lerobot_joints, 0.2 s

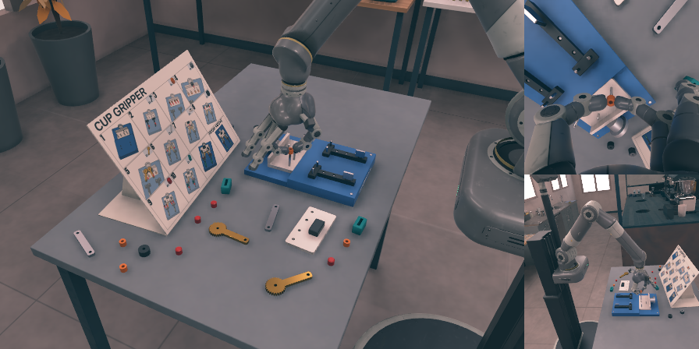R joints 19 36 12 110 -23 40 -54, 565 -84 77, 0 0 -100, 72 70 0, 10, tips 0 -19 158, 30 111 168, 0 14 160, -30 110 168. Torso joints 829. Base. Camera 228 822 750, 33 -72 -61, -91 -42 0
{"j1.pos": 19.2, "j2.pos": 36.2, "j3.pos": 11.8, "j4.pos": 110.3, "j5.pos": -22.6, "j6.pos": 40.0, "j7.pos": -53.9, "grip.pos": 7, "thumb_x.pos": 0.0, "thumb_y.pos": -19.3, "thumb_z.pos": 157.7, "index_x.pos": 30.3, "index_y.pos": 110.7, "index_z.pos": 167.7, "middle_x.pos": 0.0, "middle_y.pos": 14.3, "middle_z.pos": 159.9, "ring_x.pos": -30.3, "ring_y.pos": 110.4, "ring_z.pos": 168.1, "t1.pos": 829.3, "forward.pos": 0.0, "left.pos": 0.0, "turn_left.pos": 0.0}

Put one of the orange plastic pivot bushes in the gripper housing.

{"j1.pos": 18.9, "j2.pos": 37.0, "j3.pos": 11.6, "j4.pos": 110.2, "j5.pos": -22.6, "j6.pos": 39.1, "j7.pos": -53.5, "grip.pos": 0, "thumb_x.pos": 0.0, "thumb_y.pos": -17.4, "thumb_z.pos": 157.0, "index_x.pos": 30.3, "index_y.pos": 110.7, "index_z.pos": 167.7, "middle_x.pos": 0.0, "middle_y.pos": 10.8, "middle_z.pos": 158.5, "ring_x.pos": -30.3, "ring_y.pos": 110.3, "ring_z.pos": 168.2, "t1.pos": 829.3, "forward.pos": 0.0, "left.pos": 0.0, "turn_left.pos": 0.0}
